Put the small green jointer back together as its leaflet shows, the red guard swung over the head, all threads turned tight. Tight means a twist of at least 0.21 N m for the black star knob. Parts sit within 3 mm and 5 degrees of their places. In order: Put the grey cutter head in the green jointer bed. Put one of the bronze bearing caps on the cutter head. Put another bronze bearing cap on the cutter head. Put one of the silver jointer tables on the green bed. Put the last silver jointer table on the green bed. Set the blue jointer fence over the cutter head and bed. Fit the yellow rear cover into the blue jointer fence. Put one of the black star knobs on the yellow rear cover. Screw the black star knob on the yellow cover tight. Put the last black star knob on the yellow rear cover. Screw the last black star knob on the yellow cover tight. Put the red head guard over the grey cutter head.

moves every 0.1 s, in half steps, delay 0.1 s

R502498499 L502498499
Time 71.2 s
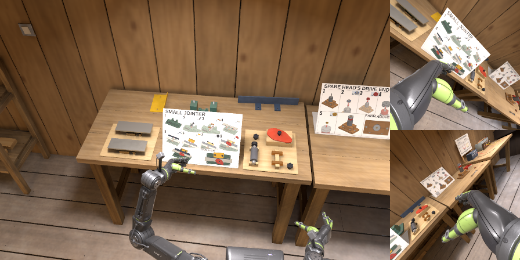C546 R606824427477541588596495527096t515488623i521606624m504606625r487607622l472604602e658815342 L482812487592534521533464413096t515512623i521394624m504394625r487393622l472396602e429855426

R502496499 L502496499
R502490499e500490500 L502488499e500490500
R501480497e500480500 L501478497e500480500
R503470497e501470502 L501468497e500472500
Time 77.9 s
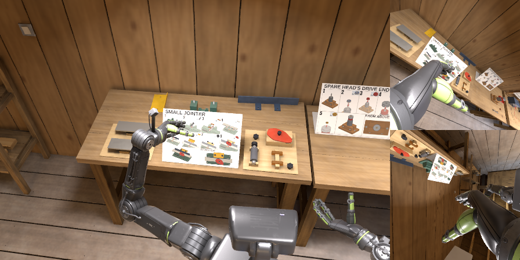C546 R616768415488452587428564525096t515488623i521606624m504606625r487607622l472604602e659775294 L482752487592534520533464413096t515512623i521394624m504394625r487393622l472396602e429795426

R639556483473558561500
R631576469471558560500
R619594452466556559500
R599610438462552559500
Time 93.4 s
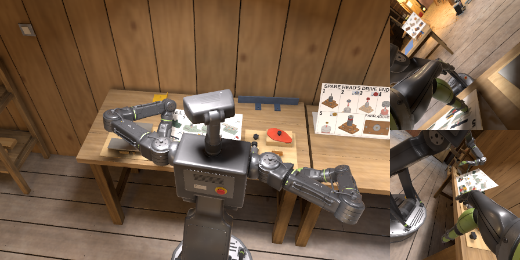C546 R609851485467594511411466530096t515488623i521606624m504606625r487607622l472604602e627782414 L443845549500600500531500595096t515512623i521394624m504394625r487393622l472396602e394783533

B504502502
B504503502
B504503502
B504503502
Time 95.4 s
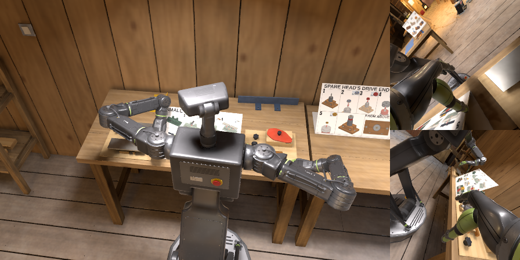C546 R604851498467594510410466527096t515488623i521606624m504606625r487607622l472604602e624782428 L436845557500600500529500596096t516513623i521394624m504394625r487393622l472396602e387783540

B503503502
B503502502
B503502501
B503502501
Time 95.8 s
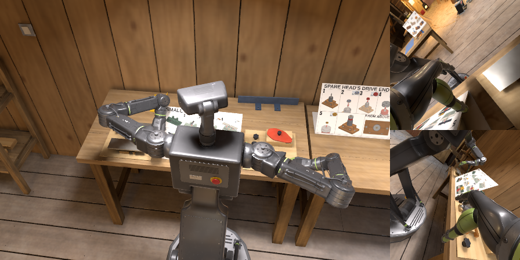C546 R603851501467594509410466527096t515488623i521606624m504606625r487607622l472604602e623782430 L435845559500600500528500596096t515513623i521394624m504394625r487393622l472396602e386783541

B502501501
B502501501
B502502501
B502502501
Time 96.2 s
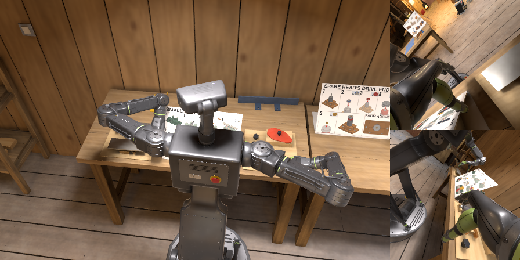C546 R602851502467594509410466526096t515488623i521606624m504606625r487607622l472604602e623782432 L434845560500600500528500596096t515513623i521394624m504394625r487393622l472396602e385783542

hold
B501500501
hold
B501501500
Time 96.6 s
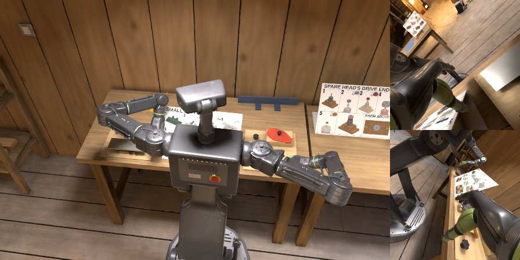C546 R602851503467594509410466526096t515488623i521606624m504606625r487607622l472604602e623782432 L433845560500600500528500596096t515513623i521394624m504394625r487393622l472396602e385783543

hold
B504503502
B514509507
B525518512
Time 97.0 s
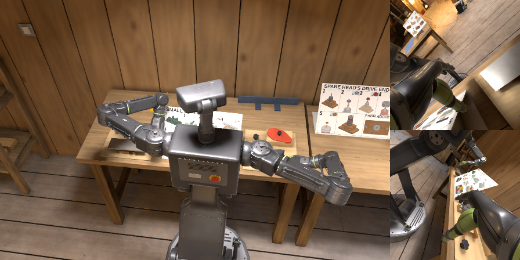C546 R601851504467594509410466526096t515488623i521606624m504606625r487607622l472604602e622782434 L433845561500600500527500596096t515513623i521394624m504394625r487393622l472396602e384783543

B535525517
B543531521
B547534523
B547534522
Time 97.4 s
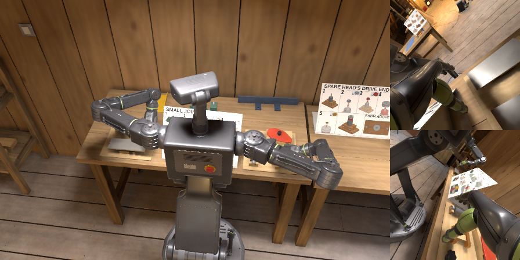C546 R592851525467594508409466522096t515488623i521606624m504606625r487607622l472604602e617782456 L421845573500600500523500597096t515513623i521394624m504394625r487393622l472396602e373783553

B544531521
B537527518
B528520513
B517512508
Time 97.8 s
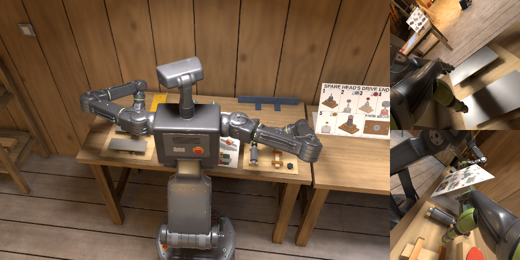C546 R577851553466594505407466516096t515488623i521606624m504606625r487607622l472604602e607782484 L404846590501600500516500599096t515513623i521394624m504394625r487393622l472396602e358783566

hold
hold
hold
hold
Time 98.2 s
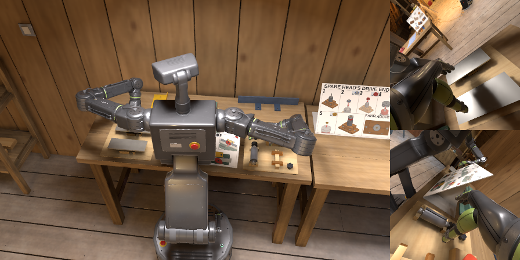C546 R574851558466594505407466514096t515488623i521606624m504606625r487607622l472604602e604782490 L400845593500600500515500599096t515513623i521394624m504394625r487393622l472396602e354783569

hold
hold
hold
hold
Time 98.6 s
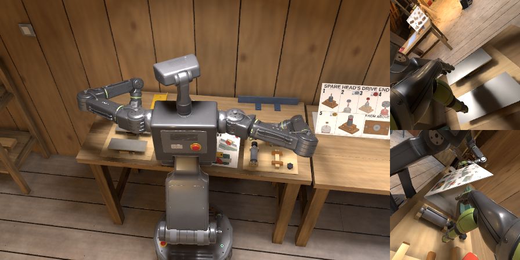C546 R575851558466594505407466514096t515488623i521606624m504606625r487607622l472604602e605782491 L400845593500600500515500599096t515513623i521394624m504394625r487393622l472396602e355783569

hold
hold
hold
hold
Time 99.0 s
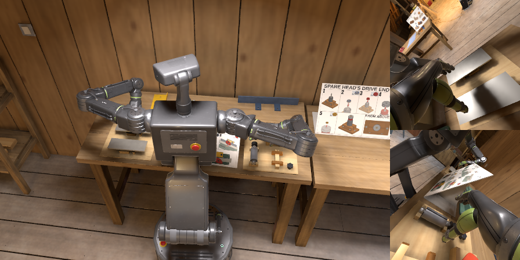C546 R575851558466594505407466514096t515488623i521606624m504606625r487607622l472604602e605782491 L400845593500600500515500599096t515513623i521394624m504394625r487393622l472396602e354783569

hold
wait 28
R497504499t500502501i500498501m500498500r500498500l500498501
R493510498t500512501i500488501m500488500r500488500l500491505
R490514497t500511501m500488500r500488500
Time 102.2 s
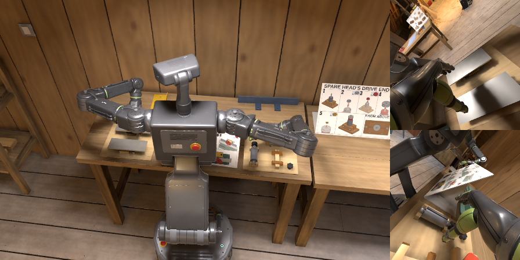C546 R574852558466594505407466514096t515489623i521604625m504605625r488605622l472603603e605782491 L400845593500600500515500599096t515513623i521394624m504394625r487393622l472396602e354783569

R488520496t500513500i500488500m500488500r500489500
R485528495t500511500i500489500m500488500r500488500l501489503
R483532494t500512500i500488500m500488500r500488500l501489502
R483534494t500507500i500495500m500495500r500495500l500495501
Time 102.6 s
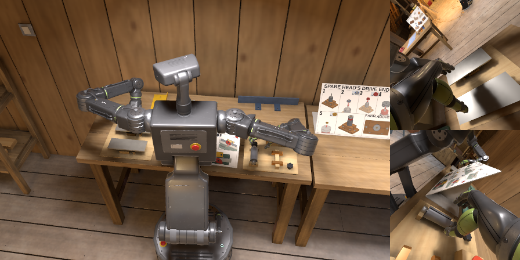C546 R571857557466594505407466514067t515505624i521587626m504588625r488589622l473590609e605782492 L400845593500600500515500599096t515513623i521394624m504394625r487393622l472396602e354783569

R483536494t500505500i500496500m500495500r500495500l500498499
R485534495t500508500i500496500m500498500l500499500
R490530495t500502500i500498500m500497500r500497500
R493524498t500511499i500494499m500497499
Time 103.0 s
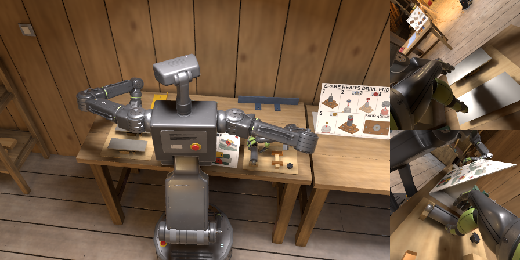C546 R568865556466594505407466514052t515514624i521581626m504582625r488582622l473585609e607783496 L400845593500600500515500599096t515513623i521394624m504394625r487393622l472396602e354783569

R497522499t500497500i500501500m500499500
R499520498
R499518498
R497514499
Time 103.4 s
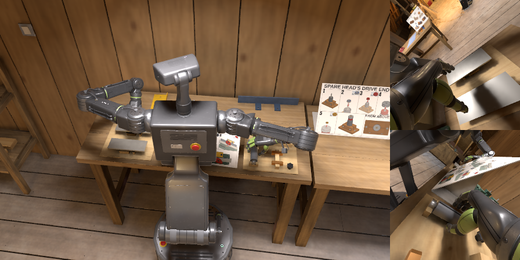C546 R568870556466594505407466514052t515514624i521581625m504581625r488582622l473584610e608784499 L400845593500600500515500599096t515513623i521394624m504394625r487393622l472396602e354783569

R498510501
R500506500
hold
hold
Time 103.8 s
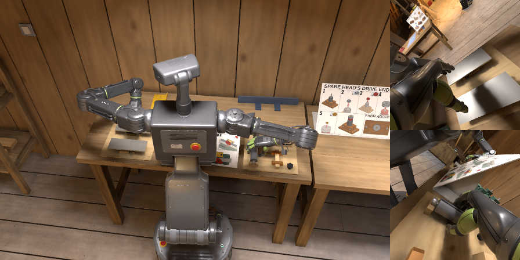C546 R568873556466594505407466514053t515513624i521581626m504581625r488582622l473584610e609784501 L400845593500600500515500599096t515513623i521394624m504394625r487393622l472396602e354783569

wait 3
R496500499500498500500
R491502499503496501500
R491504499
hold
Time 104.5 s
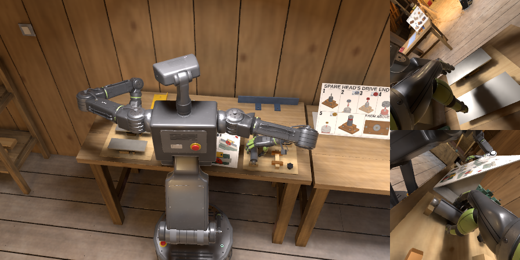C546 R567873556466594505407466512054t515511624i521581626m504581625r488582622l473584610e609784502 L400845593500600500515500599096t515513623i521394624m504394625r487393622l472396602e354783569

hold
Rt500502500i500499500m500499500r500499500l500501500
Rt500506500i500495500m500495500r500495500l500497500
hold
Ri500495500m500495500r500495500
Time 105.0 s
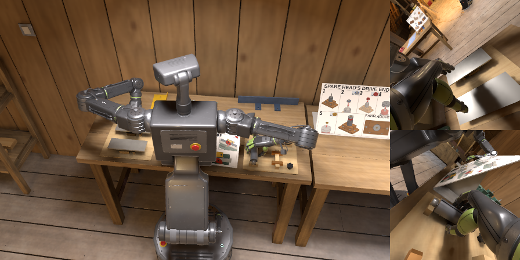C546 R567873556467594505407467512052t515512624i521580626m504580625r488580622l473584610e609784502 L400845593500600500515500599096t515513623i521394624m504394625r487393622l472396602e354783569

Rt500504500i500495500m500495500r500495500l500497499
Rt500504500i500495500m500495500r500495500
Ri500494500m500495500r500495500l499497500
Rt500503500i500494500m500495500r500495500l499495500
